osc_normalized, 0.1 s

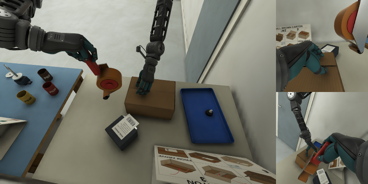R 249 -188 1186, -16 30 -94, 6 95 29, 16, tips 16 30 124, 23 61 125, 7 61 125, -10 43 56. L 223 -18 941, 19 -51 -84, -97 1 -23, 44, tips 15 -17 124, 21 -76 126, 4 -76 125, -13 -77 122. Base. Camera 636 -54 1482, -58 5 -81, 14 99 -4

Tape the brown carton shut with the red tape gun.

[0.078, 0.122, 0.042, -0.017, 0.025, -0.006, 0.99, 0.000, 0.000, 0.000, 0.000, 0.000, 0.000, 0.000, 0.000, 0.000, 0.000, 0.000, 0.000, 0.000, 0.000, 0.000, 0.000, 0.000, 0.000, -0.03, 0.000, 0.000, 0.000, 0.000, 0.000, 0.000, 0.000, 0.000, 0.000, 0.000, 0.000, 0.000, 0.000, 0.000, 0.000]
